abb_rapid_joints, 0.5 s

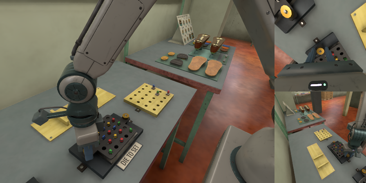R joints -11 36 20 116 -23 31 -15, 460 211 56, 0 1 -100, 89 -46 0, 33. Torso joints 545. Base. Camera 208 360 448, 48 -69 -55, -78 -62 9
MoveAbsJ [-11.2,36.5,20.3,116.0,-23.1,31.1,-14.8], vmax, fine, tool0;
g_MoveTo 33.2;
Set_torso [545.5];
Set_base [0.0,0.0,0.0];

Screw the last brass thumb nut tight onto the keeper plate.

MoveAbsJ [-11.0,36.5,20.5,116.1,-23.4,31.1,-15.7], vmax, fine, tool0;
g_MoveTo 0.2;
Set_base [-0.1,0.0,0.0];
